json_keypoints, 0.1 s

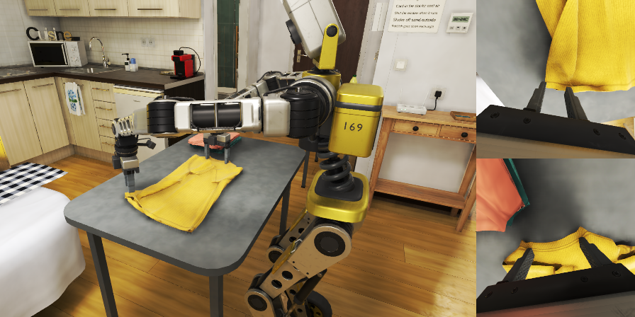R 466 -193 15, 0 1 -100, -100 9 0, 88. L 593 202 50, 7 0 -100, -80 60 -6, 37. Base. Camera -72 853 545, 35 -84 -41, -92 -39 2
{"right": {"points": [465.5, -194.7, 134.7, 519.6, -198.3, 14.7, 411.8, -188.5, 14.6]}, "left": {"points": [584.9, 202.0, 169.7, 570.7, 218.9, 48.4, 615.8, 184.9, 51.6]}, "base": [0.0, 0.0, 0.000]}

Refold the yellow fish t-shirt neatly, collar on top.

{"right": {"points": [465.2, -195.4, 131.6, 519.1, -199.2, 11.6, 411.3, -189.6, 11.6]}, "left": {"points": [593.7, 196.1, 155.3, 580.4, 214.1, 34.0, 623.6, 177.7, 37.1]}}
